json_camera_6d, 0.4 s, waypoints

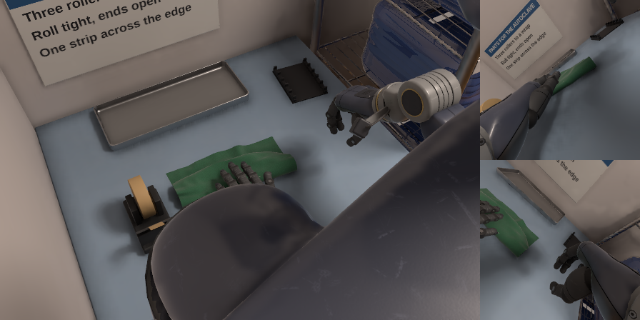R 204 -51 932, -1 56 83, -56 -69 46, 24, tips 15 27 124, 24 66 125, 6 66 125, -10 40 66, -21 39 59. L 33 107 953, -16 25 95, 41 90 -17, 29, tips 55 -104 74, 27 -144 97, 4 -153 102, -18 -144 98, -40 -123 85. Base. Camera 1643, -3 -62 -78
{"right": {"position": [0.204, -0.051, 0.932], "rotation": [-0.831, 0.454, -0.322, -0.557, -0.690, 0.462], "gripper": 0.024, "thumb": [0.015, 0.027, 0.124], "index": [0.024, 0.066, 0.125], "middle": [0.006, 0.066, 0.125], "ring": [-0.010, 0.040, 0.066], "little": [-0.021, 0.039, 0.059]}, "left": {"position": [0.033, 0.107, 0.953], "rotation": [0.896, -0.366, 0.251, 0.412, 0.896, -0.167], "gripper": 0.029, "thumb": [0.055, -0.104, 0.074], "index": [0.027, -0.144, 0.097], "middle": [0.004, -0.153, 0.102], "ring": [-0.018, -0.144, 0.098], "little": [-0.040, -0.123, 0.085]}, "base": [0.000, 0.000, 0.000]}

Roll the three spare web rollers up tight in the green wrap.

{"right": {"position": [0.204, -0.052, 0.932], "rotation": [-0.831, 0.454, -0.322, -0.556, -0.691, 0.462], "gripper": 0.024, "thumb": [0.015, 0.027, 0.124], "index": [0.024, 0.066, 0.125], "middle": [0.006, 0.067, 0.125], "ring": [-0.010, 0.040, 0.066], "little": [-0.021, 0.039, 0.059]}, "left": {"position": [0.035, 0.110, 0.950], "rotation": [0.896, -0.366, 0.251, 0.412, 0.896, -0.166], "gripper": 0.029, "thumb": [0.055, -0.104, 0.074], "index": [0.027, -0.144, 0.096], "middle": [0.004, -0.153, 0.101], "ring": [-0.018, -0.145, 0.097], "little": [-0.040, -0.122, 0.086]}, "base": [0.000, 0.000, 0.000]}
